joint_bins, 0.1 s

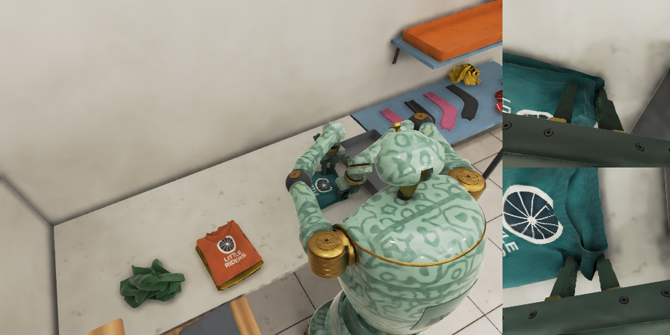R joints 101 27 -100 129 -139 97 78, 398 -60 819, 16 7 -99, -6 -100 -8, 27. L joints 90 -11 -78 55 116 -124 -76, 532 -77 819, -10 6 -99, -6 -100 -6, 28. Torso joints 209. Base. Camera -192 550 1914, 62 -23 -75, -42 -91 -6

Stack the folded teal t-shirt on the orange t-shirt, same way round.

128 127 128 127 128 128 128 53 128 129 128 129 128 128 128 52 128 128 128 128
